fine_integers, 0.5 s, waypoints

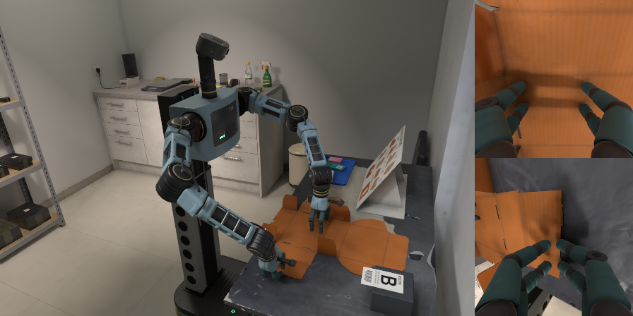R 452 -293 20, -1 51 -86, 1 -86 -51, 6, tips 19 -11 131, 19 11 131, -19 13 131, -19 -11 132. L 509 24 17, 0 0 -100, 0 -100 0, 78, tips 18 47 131, 19 -48 131, -19 -47 131, -19 47 131. Base. Camera 830 -1134 856, -47 78 -41, 87 48 -7
45193,-29329,2040,-26074,-147,38,610,1857,-1121,13111,1857,1109,13113,-1857,1318,13092,-1857,-1144,13161,50899,2444,1671,-31416,-38,-44,7835,1845,4667,13085,1857,-4788,13093,-1857,-4749,13077,-1857,4684,13075,0,0,0

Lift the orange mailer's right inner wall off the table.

45277,-28025,5055,-26247,-98,51,636,1857,-1130,13084,1857,1112,13152,-1857,882,13103,-1857,-1113,13150,50895,2547,954,-31366,-56,19,7967,1845,4875,13087,1857,-4721,13109,-1857,-4807,13103,-1857,4883,13175,17,11,5
